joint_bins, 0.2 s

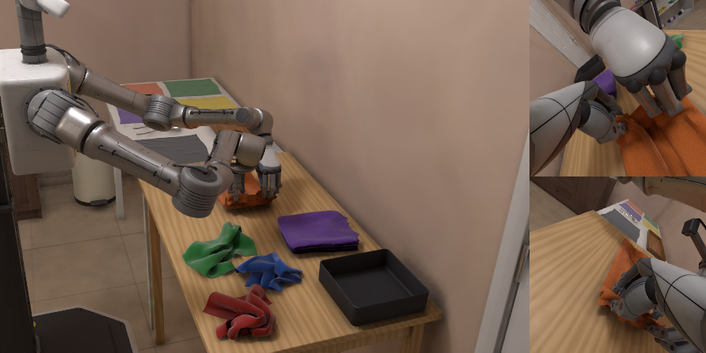R joints 53 51 -59 108 86 -58 -27, 589 -122 837, 0 -3 -100, 7 100 -3, 5, tips 17 42 133, 24 63 135, 6 63 135, -12 60 131. L joints 61 7 -41 63 73 -71 -43, 690 -123 836, 0 -6 -100, 2 100 -6, 4, tips 17 -43 132, 25 -63 135, 7 -64 135, -12 -59 131. Torso joints 699. Base. Camera 19 -1720 1747, 35 83 -44, 93 -37 4

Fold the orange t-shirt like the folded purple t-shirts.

130 128 128 130 126 126 133 0 128 128 128 128 128 128 128 128 128 128 128 128 128 129 129 131 128 127 130 0 128 128 128 128 128 128 128 128 128 128 128 128 128 128 128 128
